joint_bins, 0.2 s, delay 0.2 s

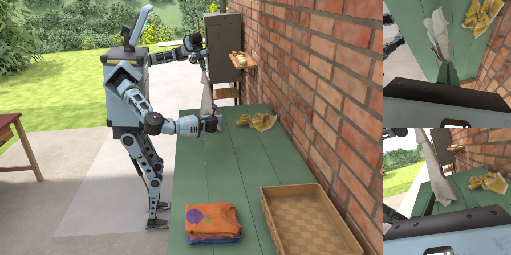R joints 49 51 -51 75 -32 63 -97, 503 -235 1001, 18 97 -14, 98 -18 0, 60. L joints 96 20 -61 94 84 -101 -41, 475 41 1211, 19 -25 -95, 90 -33 27, 3. Torso joints 516. Base. Camera 381 -1815 1717, -1 89 -45, 100 -3 -9

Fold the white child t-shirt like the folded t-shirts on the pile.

122 128 129 129 129 125 123 140 135 130 114 129 136 133 112 11 128 128 128 128
